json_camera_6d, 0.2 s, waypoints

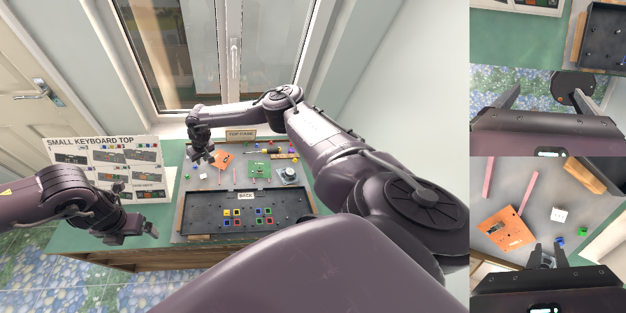R -154 18 826, -13 49 86, -78 49 -39, 24. L -296 235 528, 0 63 78, 100 -4 3, 110. Base. Head -33 51. Camera 733, 0 -63 -78
{"right": {"position": [-0.154, 0.018, 0.826], "rotation": [0.613, 0.722, -0.320, -0.779, 0.487, -0.394], "gripper": 0.024}, "left": {"position": [-0.296, 0.235, 0.528], "rotation": [-0.054, -0.778, 0.625, 0.999, -0.042, 0.035], "gripper": 0.110}, "base": [0.000, 0.000, 0.000], "head": [-0.580, 0.891]}

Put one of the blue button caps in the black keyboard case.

{"right": {"position": [-0.182, 0.022, 0.828], "rotation": [0.594, 0.737, -0.324, -0.794, 0.470, -0.385], "gripper": 0.024}, "left": {"position": [-0.296, 0.235, 0.528], "rotation": [-0.054, -0.778, 0.626, 0.999, -0.041, 0.035], "gripper": 0.110}, "base": [0.000, 0.000, 0.000], "head": [-0.580, 0.891]}
